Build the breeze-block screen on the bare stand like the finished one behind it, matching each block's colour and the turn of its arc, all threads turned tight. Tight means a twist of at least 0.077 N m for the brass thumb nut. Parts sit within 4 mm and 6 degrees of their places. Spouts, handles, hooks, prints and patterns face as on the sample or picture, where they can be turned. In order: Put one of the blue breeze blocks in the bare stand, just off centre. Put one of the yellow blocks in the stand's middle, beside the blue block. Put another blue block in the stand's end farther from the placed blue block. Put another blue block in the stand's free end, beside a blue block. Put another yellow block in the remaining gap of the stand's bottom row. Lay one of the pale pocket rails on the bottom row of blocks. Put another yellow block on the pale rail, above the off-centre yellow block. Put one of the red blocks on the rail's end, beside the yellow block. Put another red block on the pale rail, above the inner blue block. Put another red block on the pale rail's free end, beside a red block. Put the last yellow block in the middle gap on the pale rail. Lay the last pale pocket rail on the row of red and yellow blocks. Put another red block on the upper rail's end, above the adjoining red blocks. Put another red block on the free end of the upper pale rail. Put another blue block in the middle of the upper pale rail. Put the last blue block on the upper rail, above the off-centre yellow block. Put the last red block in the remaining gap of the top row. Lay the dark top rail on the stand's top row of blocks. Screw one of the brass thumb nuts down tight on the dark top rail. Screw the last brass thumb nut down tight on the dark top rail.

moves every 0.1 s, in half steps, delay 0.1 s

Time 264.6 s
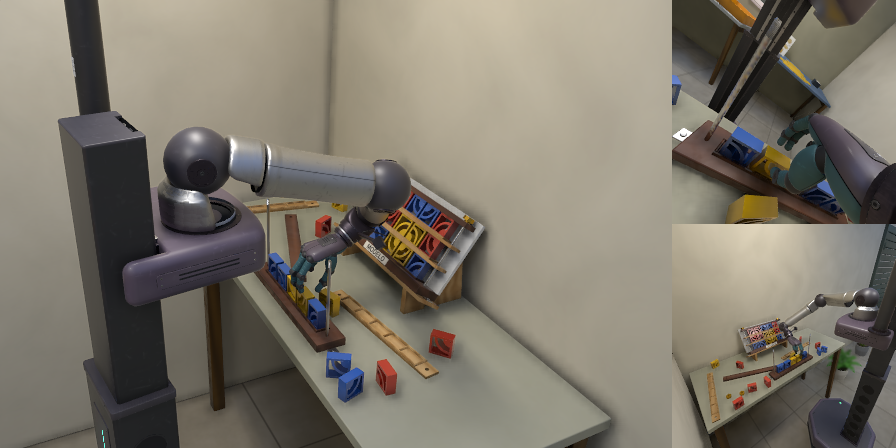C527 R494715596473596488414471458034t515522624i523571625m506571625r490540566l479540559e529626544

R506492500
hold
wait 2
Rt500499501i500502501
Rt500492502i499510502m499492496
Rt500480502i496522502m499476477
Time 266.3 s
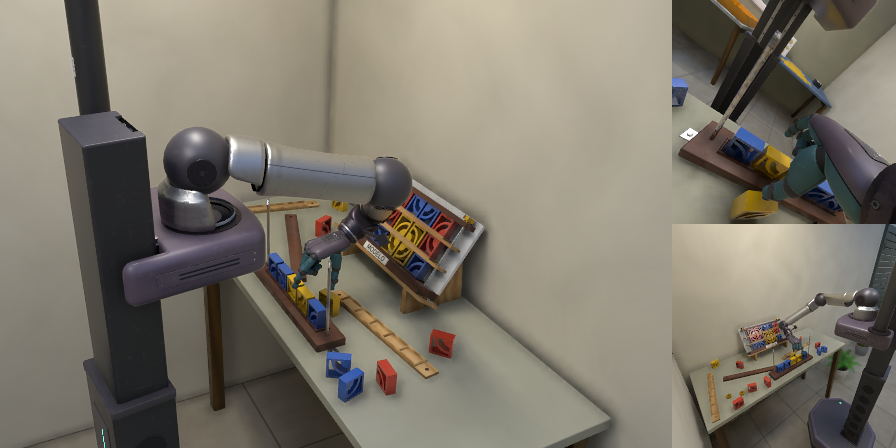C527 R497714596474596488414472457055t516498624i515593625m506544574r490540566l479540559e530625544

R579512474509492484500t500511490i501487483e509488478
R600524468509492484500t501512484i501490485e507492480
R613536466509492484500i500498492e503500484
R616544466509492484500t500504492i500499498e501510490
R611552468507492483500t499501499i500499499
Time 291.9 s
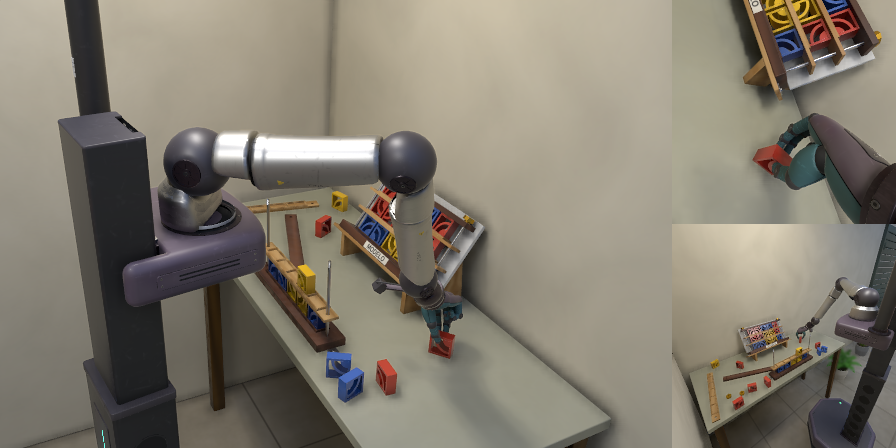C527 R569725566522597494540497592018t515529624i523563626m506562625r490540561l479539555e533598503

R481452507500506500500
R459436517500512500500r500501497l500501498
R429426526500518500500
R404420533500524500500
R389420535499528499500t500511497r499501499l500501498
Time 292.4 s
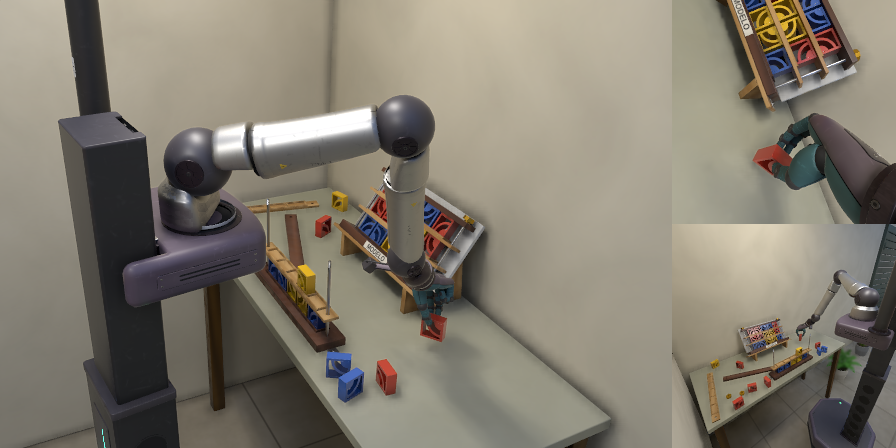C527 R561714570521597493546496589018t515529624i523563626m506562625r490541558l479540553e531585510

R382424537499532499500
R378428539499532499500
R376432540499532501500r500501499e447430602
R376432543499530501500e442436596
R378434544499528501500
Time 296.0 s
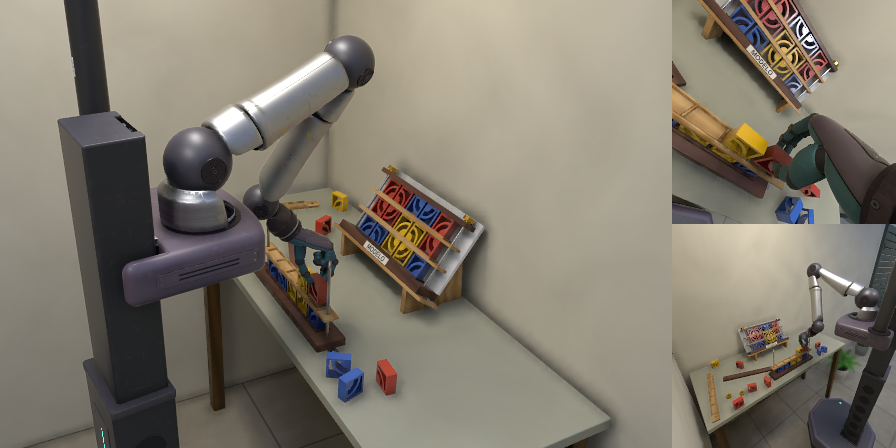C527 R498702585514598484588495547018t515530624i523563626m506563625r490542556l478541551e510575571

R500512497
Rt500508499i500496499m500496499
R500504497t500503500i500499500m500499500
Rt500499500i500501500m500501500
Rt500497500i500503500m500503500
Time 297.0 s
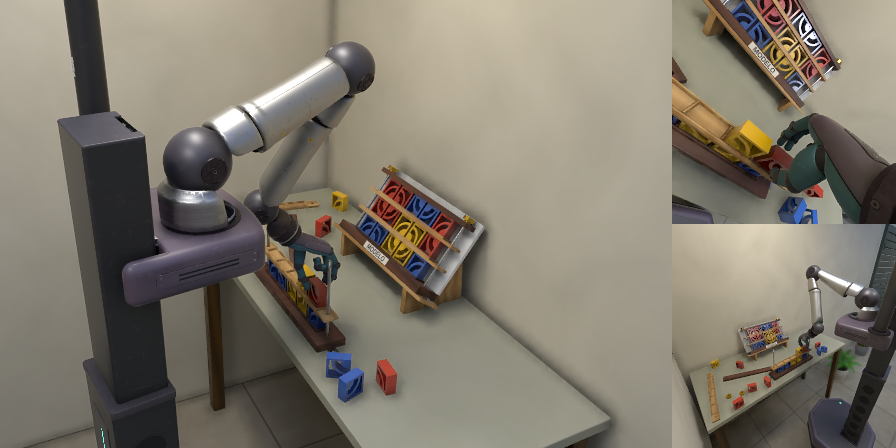C527 R498705584514598484588495547035t515522624i523571626m506572625r490542559l478541553e511578573

R499494499r500500504l500500503
R499484499r500500502l500500502
R501468499r500500502e500472482
R504454498501504499500e497454476
R511450502503508500500l500500501
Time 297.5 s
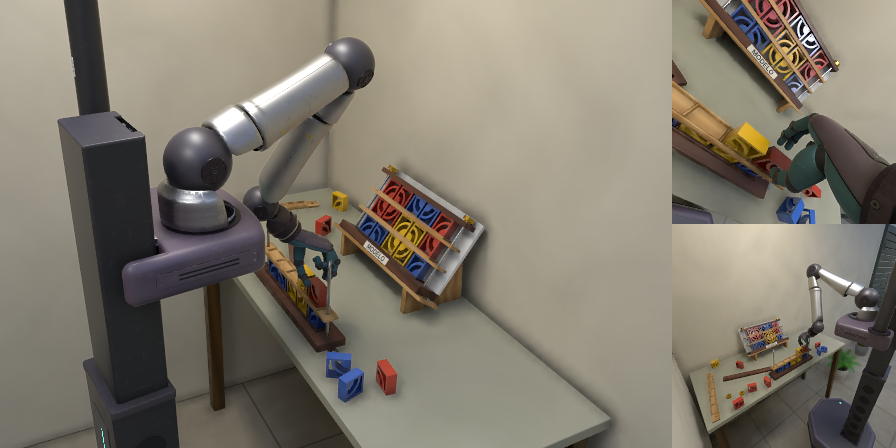C527 R498702585514598484588495547034t515522624i523571626m506572625r490540565l478540558e511576572

R523454510501516501500r500500501
R542466516503526503500
R561480519503536503500l501500501
R577496515506542502500
R590514510507546501500
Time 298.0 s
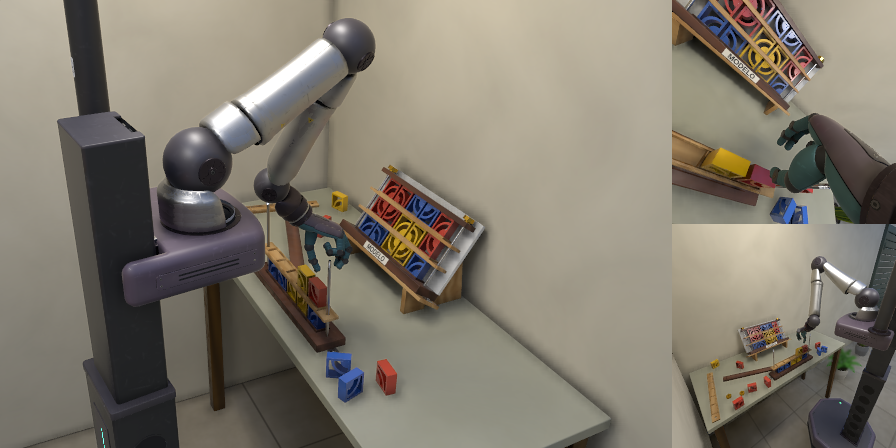C527 R506694587511598484595495532034t515522624i523571626m506572625r490540566l479539559e510567565

R594528506507546501500e534526477
R589538502507548501500e534538482
R578538500506548500500e533544487
R565536499506548500500
R551530497506546500500
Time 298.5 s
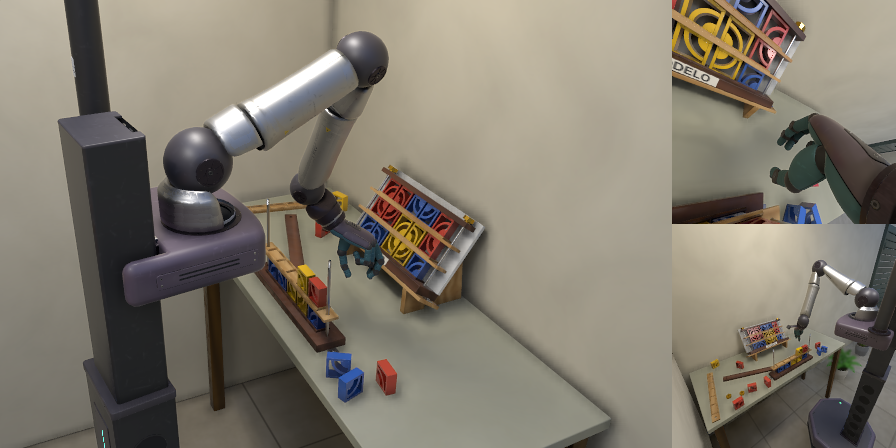C527 R524701589504599486600495498034t515522624i523571626m506572625r490540566l479540560e516571561

R537522498506542500500
R522514496506534500500
R511506496504526498500
R504502498
R501500499501508499500
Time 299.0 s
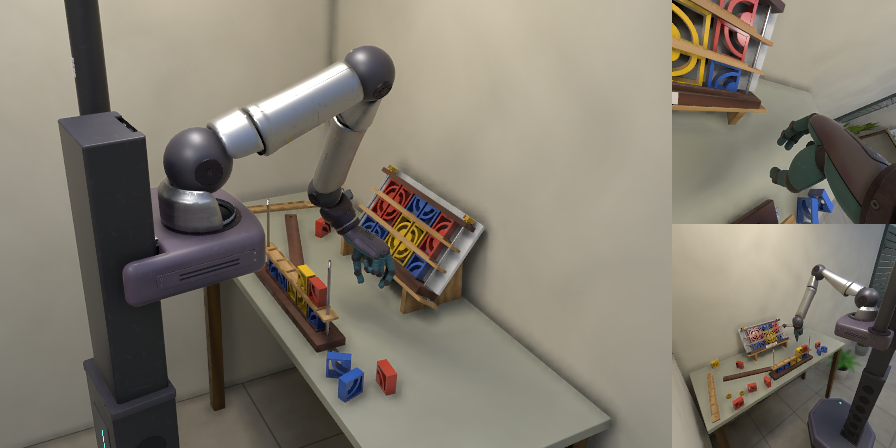C527 R530705588501599489596496472034t515522624i523571626m506572625r490540566l479540560e519577560

hold
hold
hold
B500502500
B500508500
R499498499 B500517500
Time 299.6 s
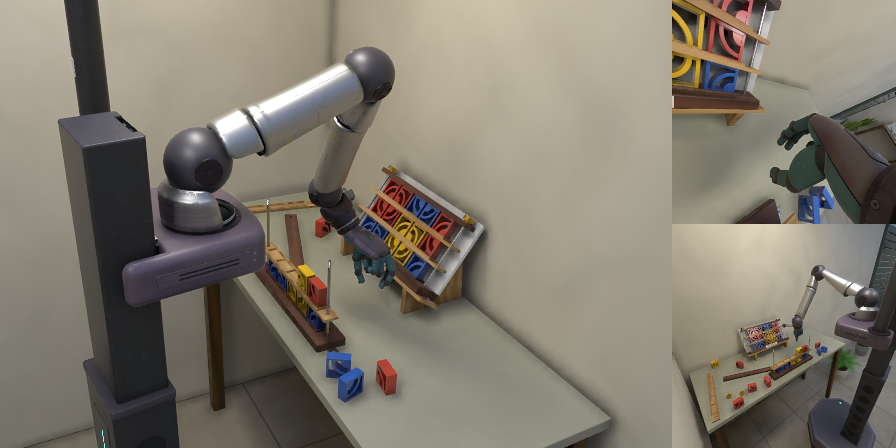C527 R530705589501599489595495470034t515522624i523571626m506572625r490540566l479540560e519578560

B501527500
B501536500
B501543500
B501550500
B501557500
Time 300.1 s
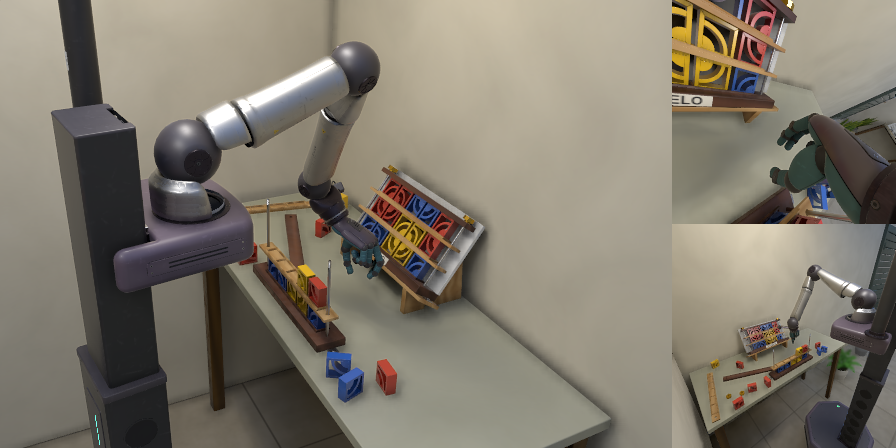C527 R523705601501599489595496470034t515522624i523571626m506572625r490540566l479540560e511578572

B501562500
B501566500
B502569500
B502571500
B502572500
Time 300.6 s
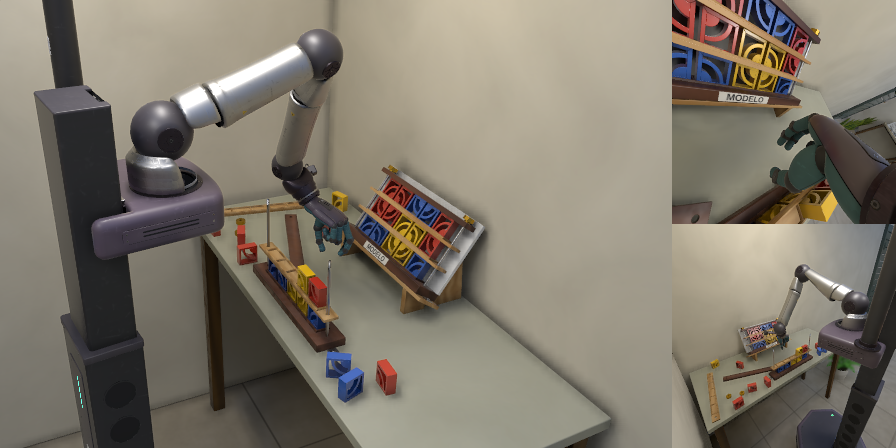C527 R505705628501599489595495470034t515522624i523571626m506572625r490540566l479540560e494578599

B502572500
B502570500
B501567500
B501563500
B501558500
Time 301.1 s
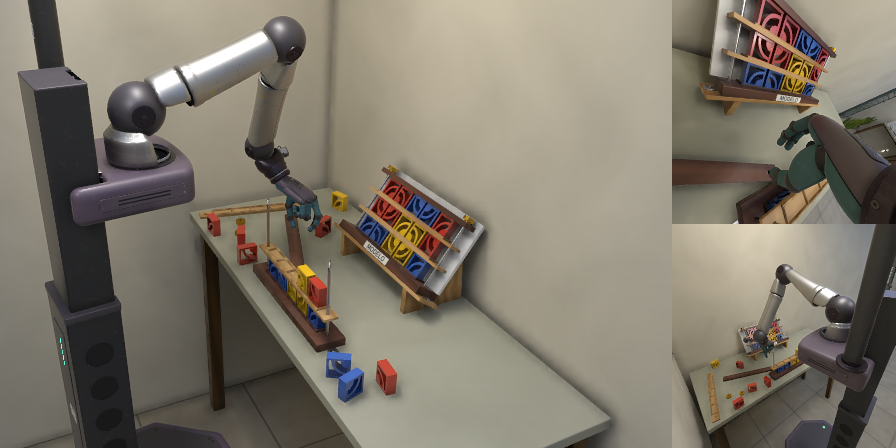C527 R485705659501599489595495470034t515522624i523571626m506572625r490540566l479540560e474578630

B501551501
B501544501
B501536500
B501528499
B500519500
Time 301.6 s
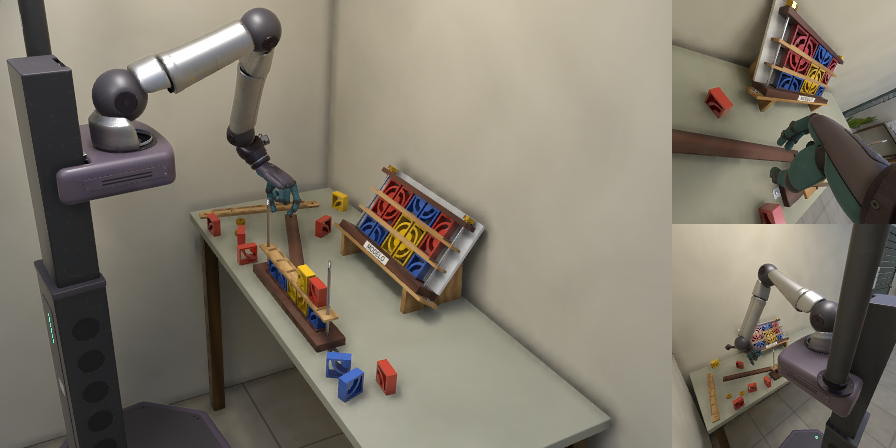C527 R471705680501599489595495470034t515522624i523571626m506572625r490540566l479540560e460578651

B500510500
hold
hold
hold
hold
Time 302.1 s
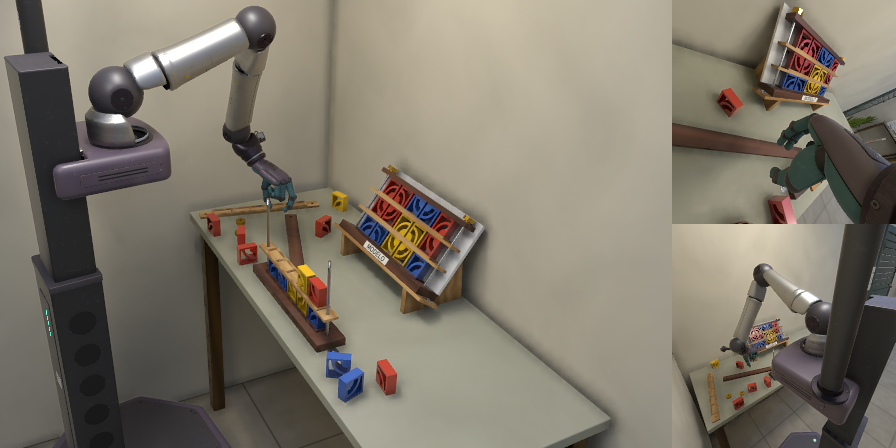C527 R469705684501599489595495470034t515522624i523571626m506572625r490540566l479540560e457578655

R499498499
R495500493500504500500
R494500486503510500500
R481502473503520500500
R469504459504530498500
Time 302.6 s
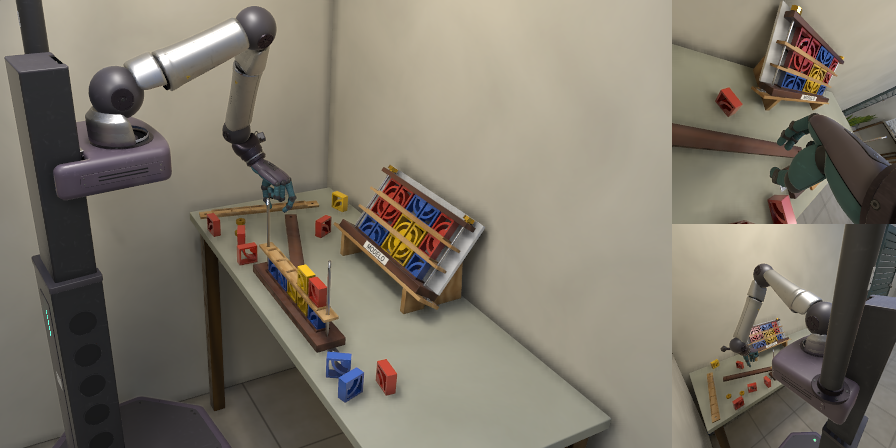C527 R468705683501599489595495468034t515522624i523571626m506572625r490540566l479540560e457578655

R453506442504540498500
R442510430504546498500
R436518422507548498500
R436526422505548497500
R440536429505550497500
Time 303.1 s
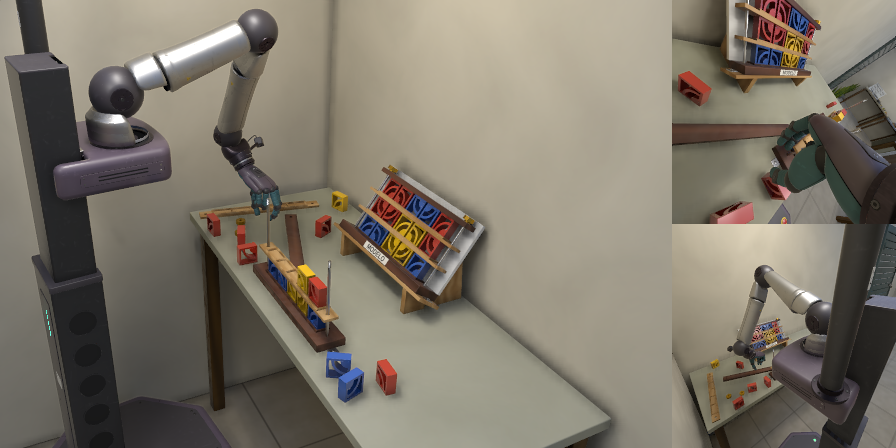C527 R459707672500600492583496444034t515522624i523571626m506572625r490540566l479540560e459580654

R448542438504550496500
R459546453504548496500e520556496
R471542466504546496500
R483534480503538497500
R491524489503530497500
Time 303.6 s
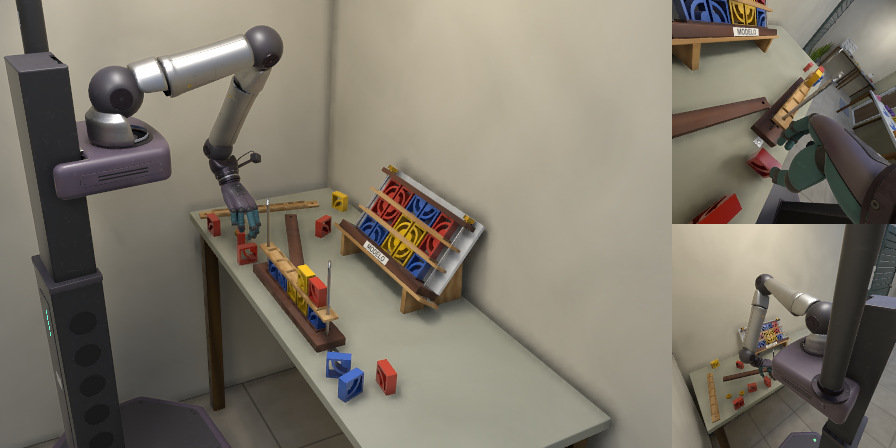C527 R448715661501600496558496419034t515522624i523571626m506572625r490540566l479540560e462589654

R496512496501518499500
hold
R501500499
hold
hold
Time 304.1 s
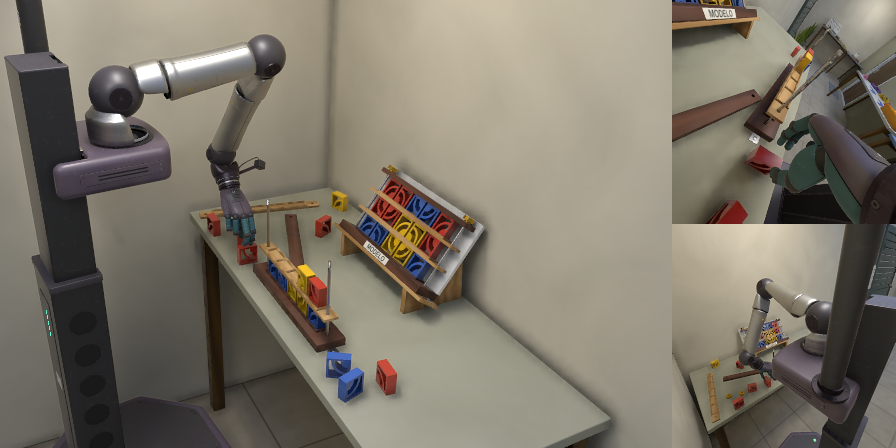C527 R447718660502600497546496411034t515522624i523571626m506572625r490540566l479540560e463593653

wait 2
R499506499500502500500
R499514499
R499526499501502501500
R499532499t500505500i500494500m500495500
R499530499
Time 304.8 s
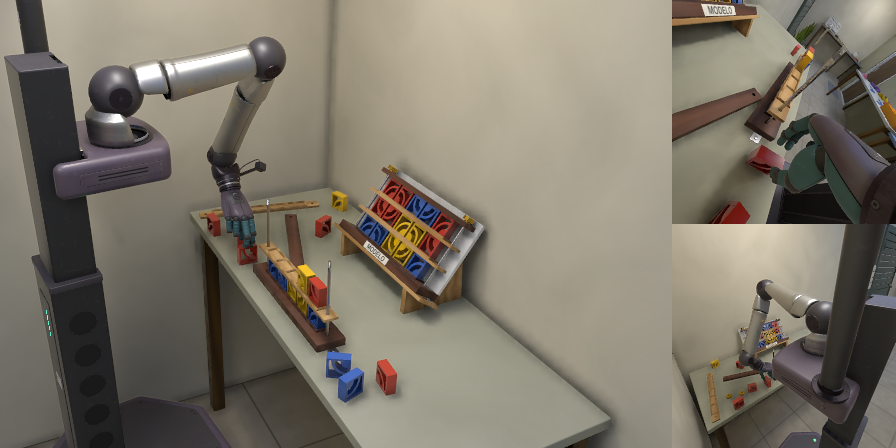C527 R447720660502600497545496411034t515522624i523571626m506572625r490540566l479540560e463595653

R499524499t500505500i500494500m500495500
R499514499t500505500i500495500m500495500
R500508497t500502500i500499500m500498500
Rt500504499i500496499m500497499r500500499l500500499
Rt500508497i499495498m500496498r500500497l500500498
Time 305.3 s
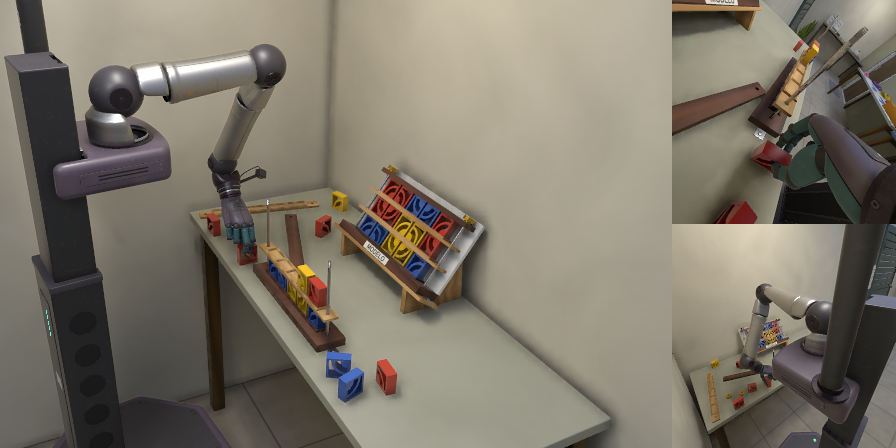C527 R447725660501600497545497411021t515529625i524564626m506565626r490540566l479540560e463599654

Rt501511497i499494498m500495498l500500497
Rr500500497
Ri500495499r500500497l501500498
Rr500500497l501501498
R499492499r500500497l501501498
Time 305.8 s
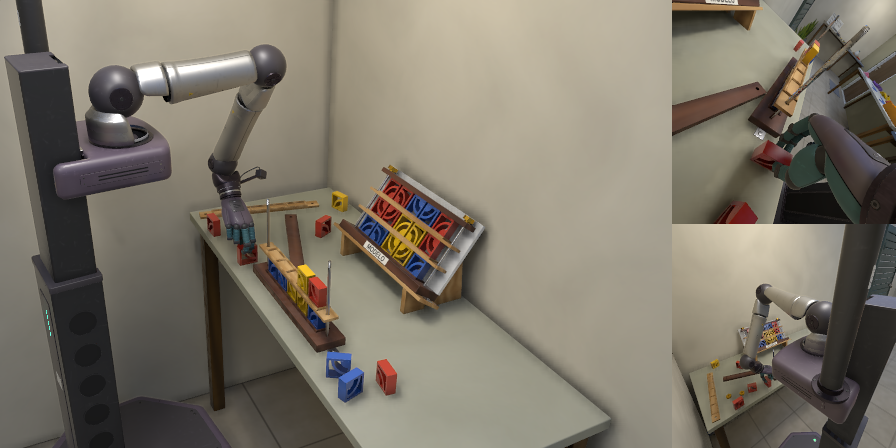C527 R447725660501600497545497411018t515530624i523563625m507564625r490540562l479540556e463599654

R499482499r500500497l500500498
R503468503500498500500l500500498
R509456508500490500500r500501497l500500498
R521448519500480500500
R534442531501468499500l500501498
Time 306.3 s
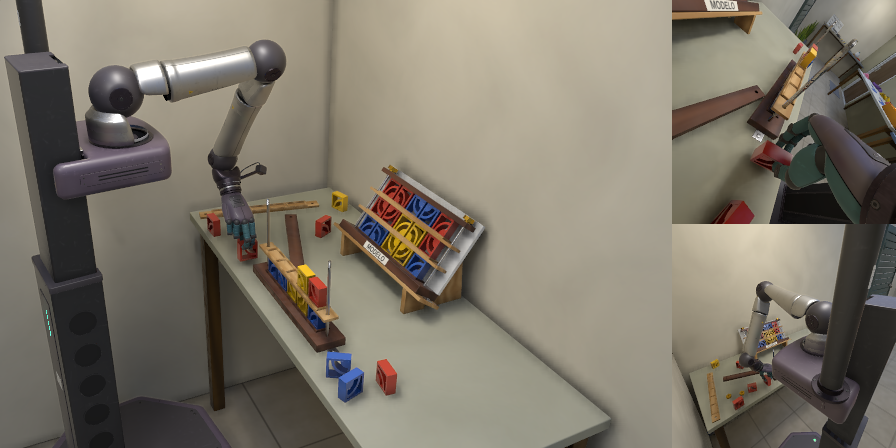C527 R448721661501600497547497412018t515530624i524563625m507564625r490540558l479540553e463595654

R548440540501458499500
R559438542500452500500i499494498r499501499
R570440535500450500500e491434474
R582440525500450500500
R590442505500450500500i499495499r500502499
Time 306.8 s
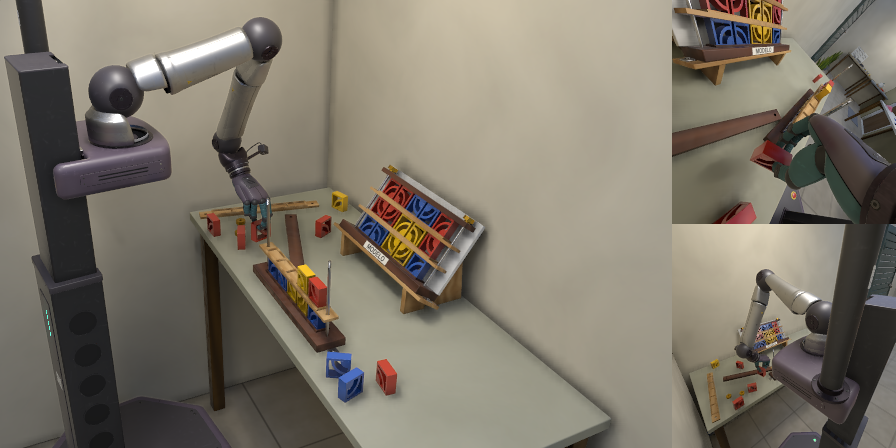C527 R458709668502600498570497428018t515530624i524562625m507564625r490542556l478541551e461582652

R592440483501450499500
R588442458501450499500
R577444434501448499500
R564450415500448500500
R548456401500450500500e488436396
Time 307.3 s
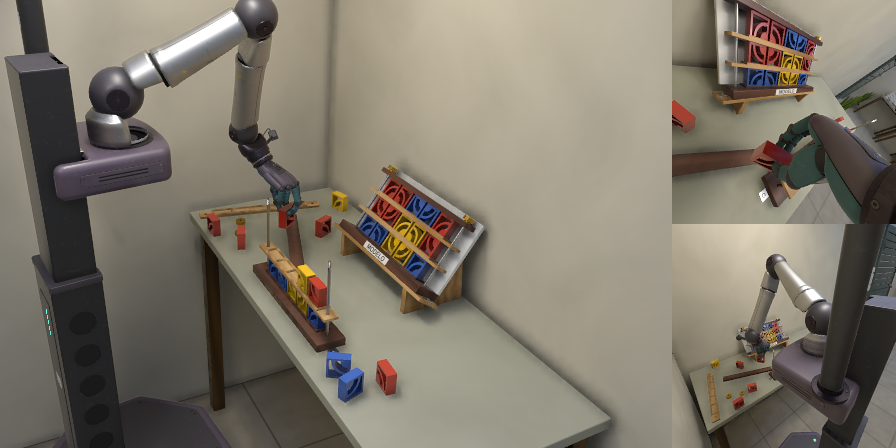C527 R477697664503600499591497458018t515530624i524563626m507564625r490543556l478541551e459567639

R535464392500450500500e489448386
R520474387500450500500e490462376
R509488385500448500500
R496502387501448499500
R486516392501448499500
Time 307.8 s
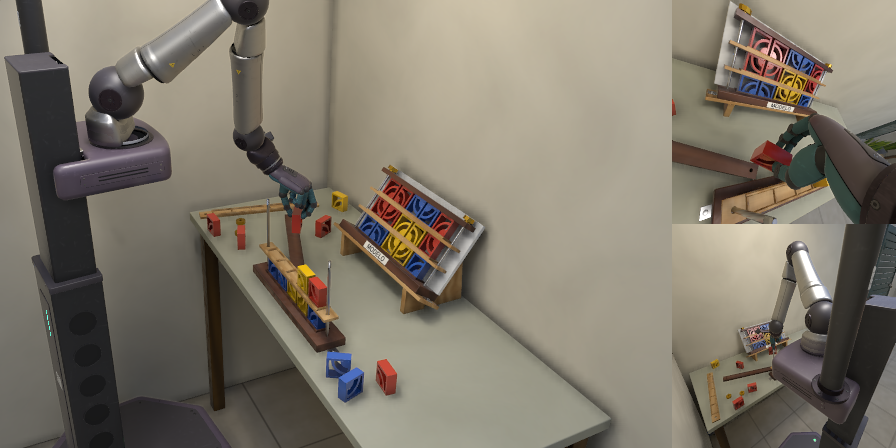C527 R484691643503600499600497494018t515530624i524563626m507564625r490543556l478541551e456556615

R480528405501450499500
R477534421500450500500
R481536440500450500500
R485532460500456500500
R489526477501464499500
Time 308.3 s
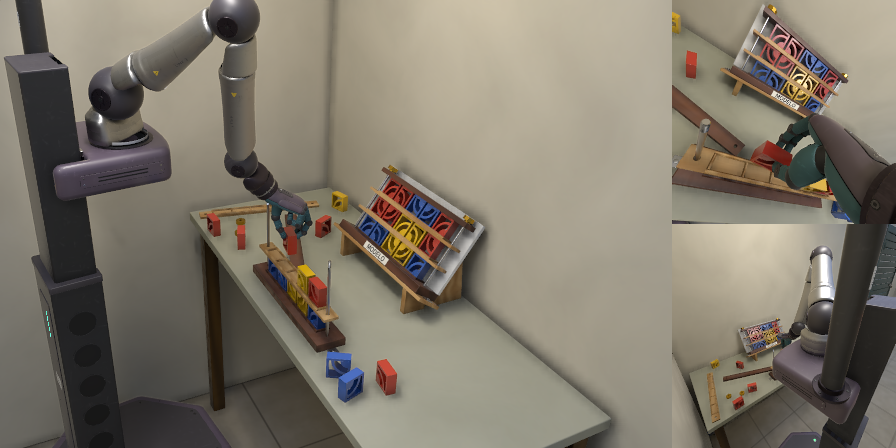C527 R481696623503600500595497530018t515530624i524563626m507564625r490543556l478541551e454561588

R494516489501476499500
R497508497500486500500
R497502500500494500500
hold
Rt502510498i499494498
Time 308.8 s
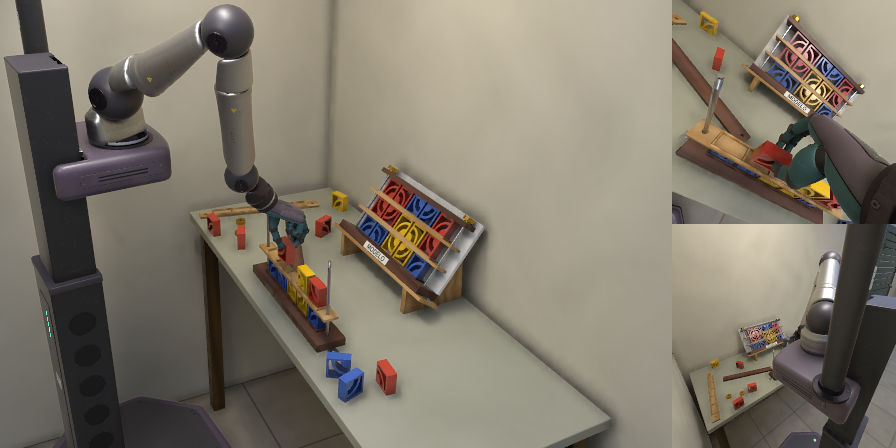C527 R479700620503600501589497546018t515530624i524563626m507564625r490543556l478541551e453565579

hold
R500498500
hold
hold
hold
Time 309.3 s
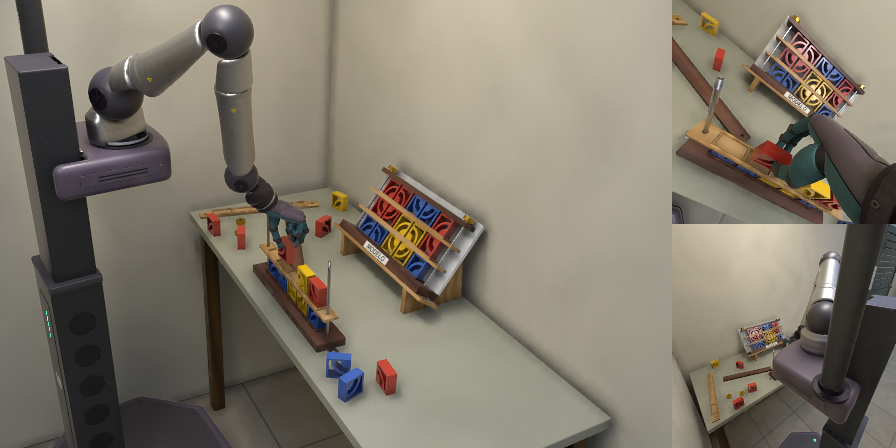C527 R479700620503600501589497546018t516530624i524562625m507564625r490543556l478541551e453565579

hold
hold
hold
R496498502
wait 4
R497508500499502501500
R496518502497504503500
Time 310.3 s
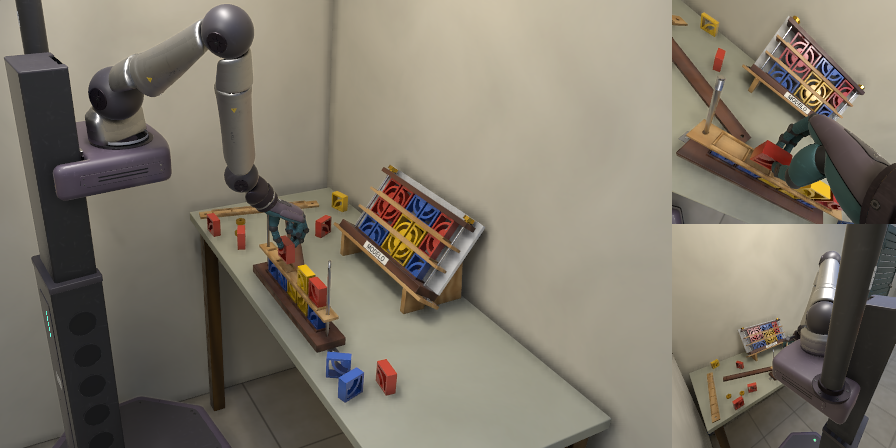C527 R479700621503600501589497546018t516530624i524562625m507564625r490543556l478541551e453565579

R496526502497506503500
R496526502
R497518500499502501500
R497510500t501508498i499496499m500497499
R500504500t500503500i500499500m500499500
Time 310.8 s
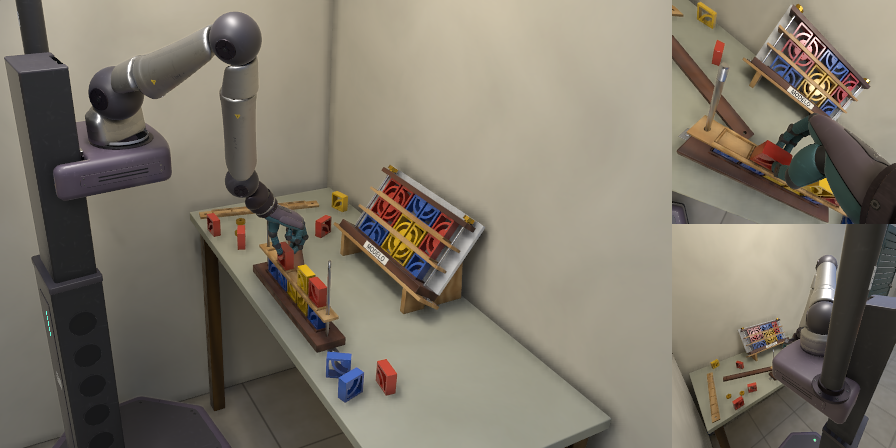C527 R479704621501600500590499544018t516530624i524562625m507564625r490543556l478541551e456568581

R499504501t500499500i500501500m500501500
Rt500497500i500503500m500503500
Rt500495500i500505500m500505500
Rt500493500i500508500m500508500r500498504l500500503
Rt500495500m500505500r500499503l500499503
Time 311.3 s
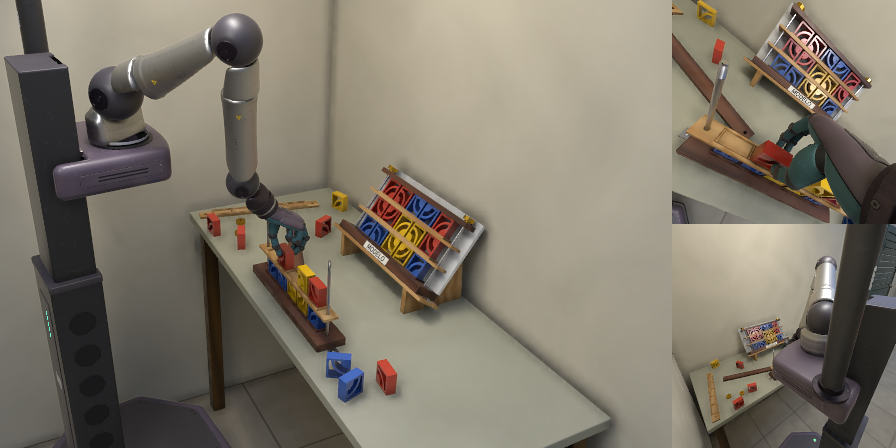C527 R479705621501600500590499544026t515526625i524567626m507568625r490543556l478541551e457569582

Rr500498507l501498506
Rr500499504l500499504
R497492500r500500504l500500503
R497482500r500500502l500500502
R497470500r500500502
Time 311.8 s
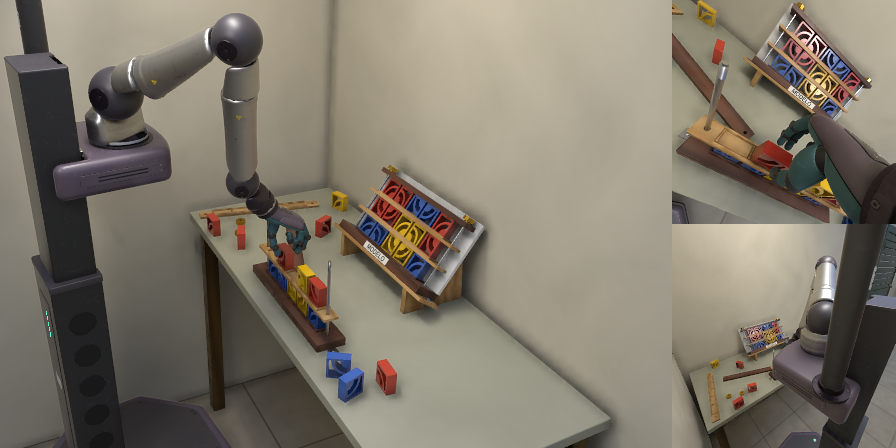C527 R479705621501600500590499544035t515522625i524572625m507572625r490541563l478540557e457569582

R499460501e479462503
R504456517500502500500r500500501l501500501e483458519
R511458542500504500500r500499501e493460544
R517464574500506500500e506466580
R525468605499508499500r500499501e515470612
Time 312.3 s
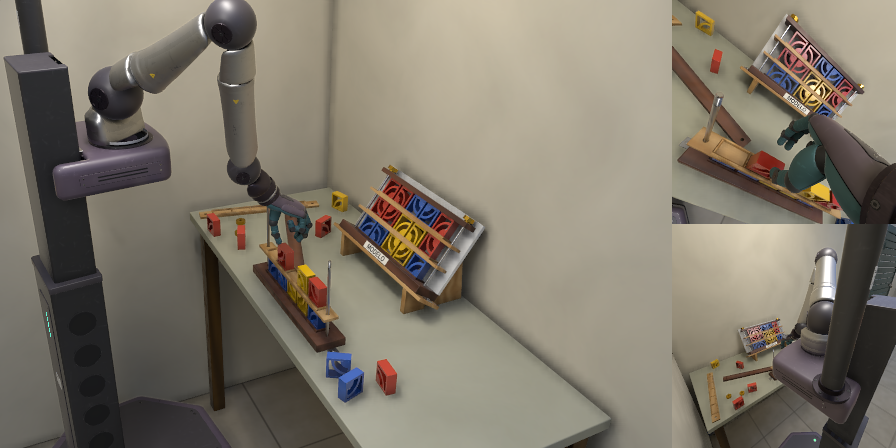C527 R480697625501600500591499542035t515522625i524572625m507572625r490541565l479540559e454562585

R522476623500512497500e518478634
R515486631500514497500
R496502625501516499500
R476514615501518499500
R448526604501518499500
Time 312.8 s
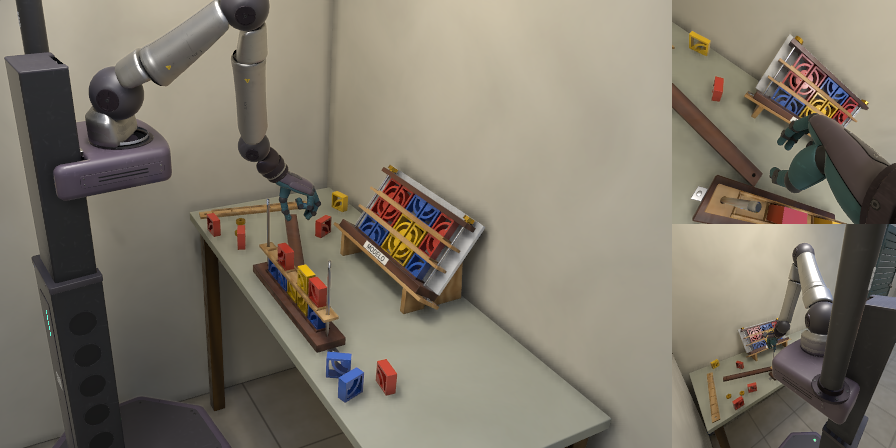C527 R484694650502600500594499534035t515522625i524572625m507572625r490540566l479540559e457558610

R426532595501520499500
R405536587501520499500e512556613
R391540580500518497500e510564613
R385544572500516497500e507576610
R384548568499512499500e500584609
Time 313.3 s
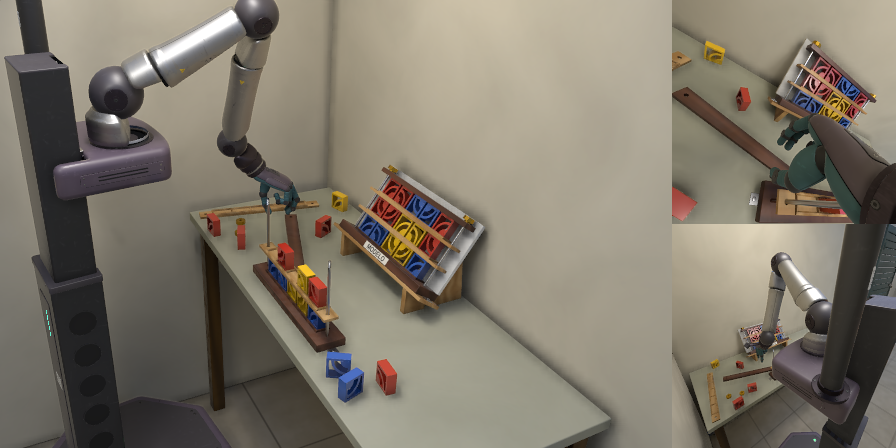C527 R468701669503600500598497521035t515522625i524572625m507572625r490540566l479540559e460567635

R388554563500512500500
R392560559500510500500
R408562549501510499500
R431560535501508499500
R457548521
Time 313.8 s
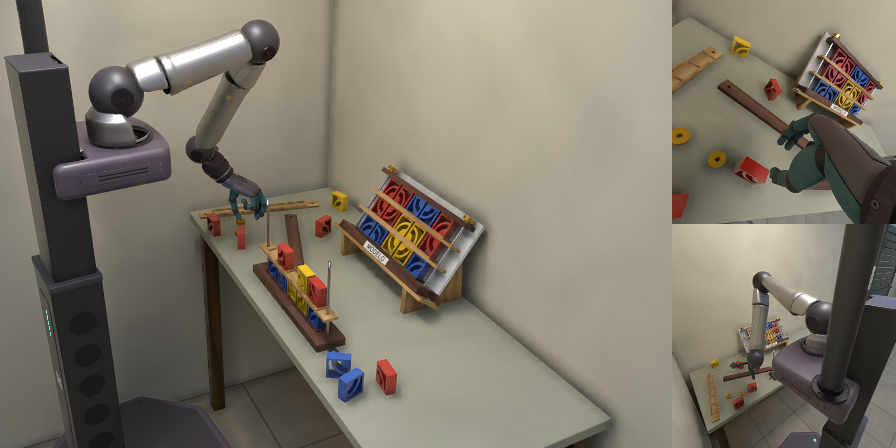C527 R446713683504600500599496513035t515522625i524572625m507572625r490540566l479540559e459586657

R479530508500504500500
R493514502
R499504499
hold
hold
hold
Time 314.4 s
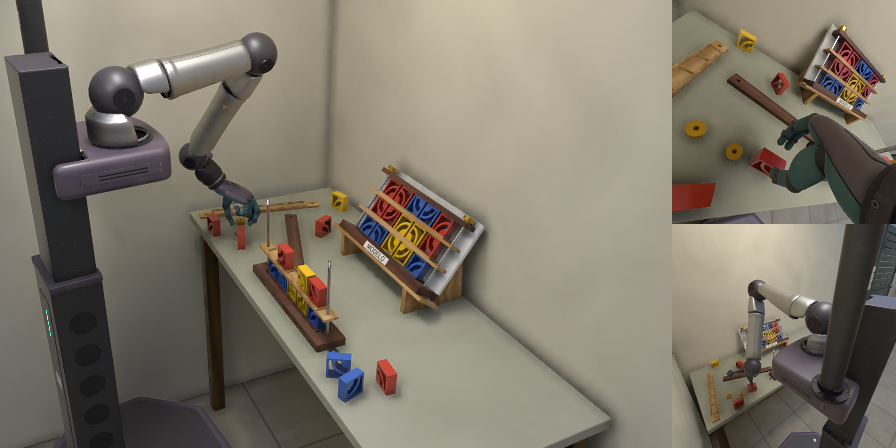C527 R442718685504600500599496510035t515522625i524572625m507572625r490540566l479540559e457594663

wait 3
R501500496
hold
hold
R500498497
hold
hold
R500506497501498501500
R500514497
R500524497
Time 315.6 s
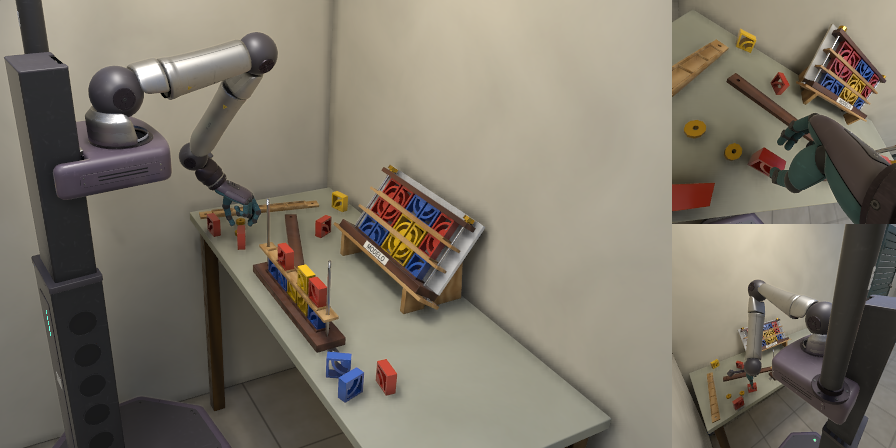C527 R442718685504600500599496511035t515522625i524572625m507572625r490540566l479540559e457594663

R500530497t500506500i500495500m500496501
R499530499
R500522497i500495500m500495500
R500514497t500505500i500494500m500494500
R500506497t500503499i500498499m500498499
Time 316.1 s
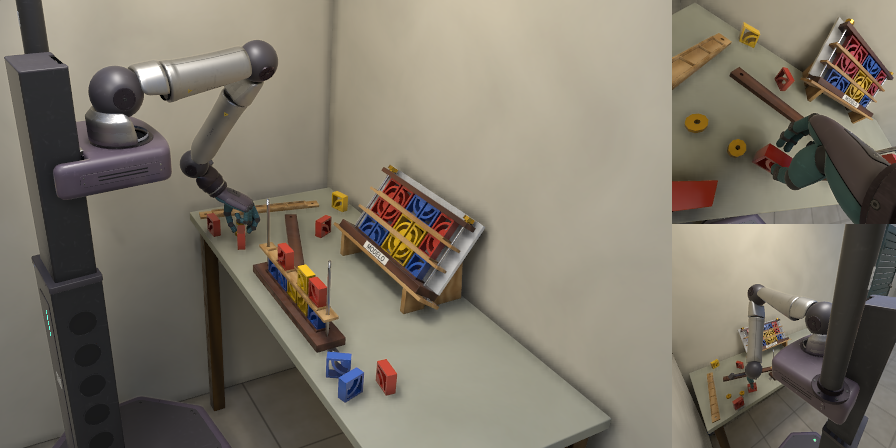C527 R442724684503600500599497511025t515527625i524567626m507568626r490540566l479540559e458599664

Rt500507498i500496499m499496499r500500498l500500499
Rt501511497i499495499m499495498r500500497l500500497
hold
Rr500500497
Rt501510497i499495498m500495498r500500497l501501498
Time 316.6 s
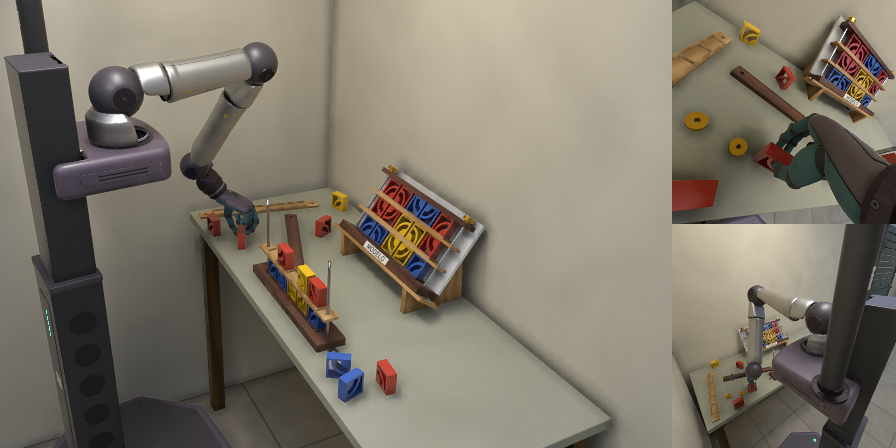C527 R442725684503600500599497511018t515531624i523564626m506564625r490540563l479540557e457600664

Rl501501498
R500494497r500500497l500501498e502502494
R500484497
R504470496500498500500t500510498r500501497l500500498
R511456491
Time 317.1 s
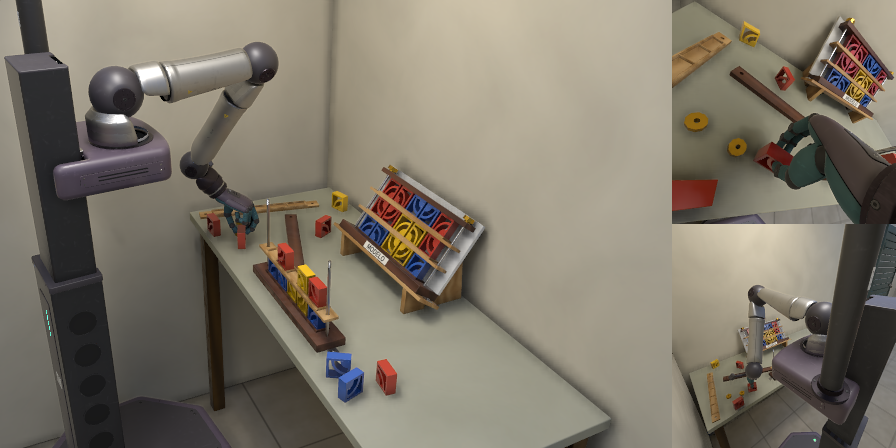C527 R442724684503600500599497511018t516531624i523564625m506564625r490540559l479541554e458600664

R526440480501496501500l500501498
R546426466501494501500
R565416454500492500500r499501499
R577412446500490500500
R584412441500488500500e500384401
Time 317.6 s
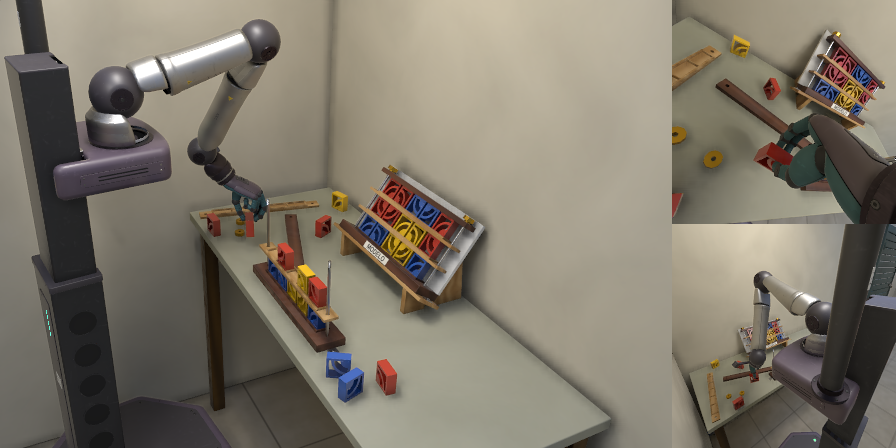C527 R450710679503600501599497515018t515531624i523564625m506564625r490541557l478542552e460585656

R587414441500488500500i500495499r500501499l500500499e494386393
R590416438500488500500
R588418437500486500500
R585422431501486499500
R578428424500484500500
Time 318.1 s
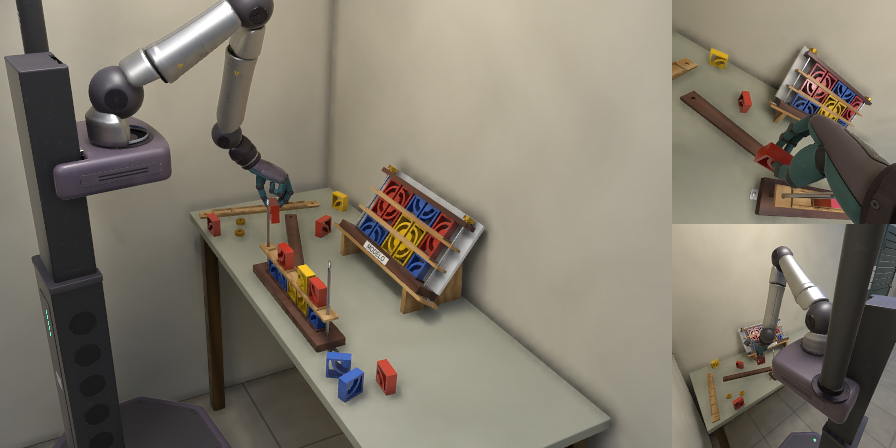C527 R469693667503600501597497524018t515531624i524564625m506564625r490542556l478542551e457561634

R564438415500484500500
R547450408500482500500
R524466404500482500500
R503480403501484499500
R482496415500484500500e487500395
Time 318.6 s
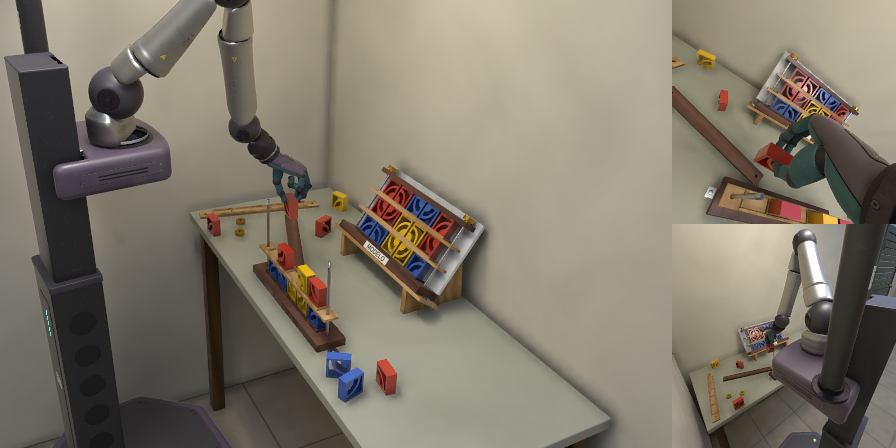C527 R479682649503600501593497536018t515531624i524564625m506564625r490542556l478542551e449547613

R465512428500486500500e496514408
R457526449500486500500
R460534467501488499500
R471534482
R482524490500494500500
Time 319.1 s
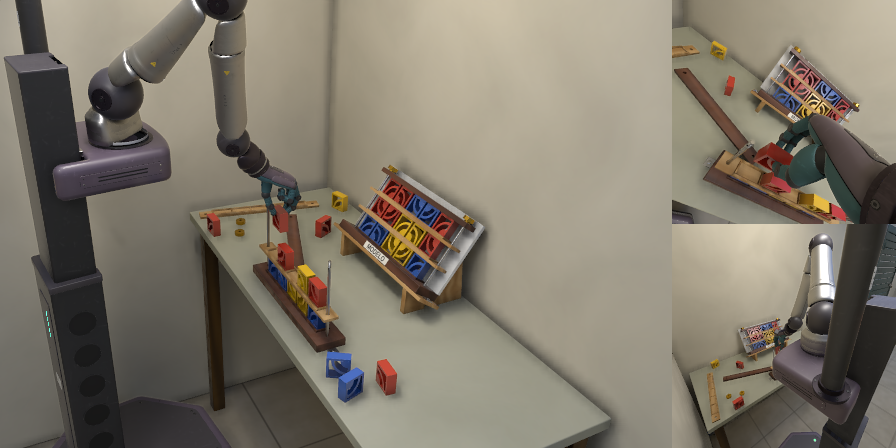C527 R473686636503600502589497545018t515531624i524564625m506564625r490542556l478542551e448550595

R493512496
hold
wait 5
R497500500
hold
R496500502
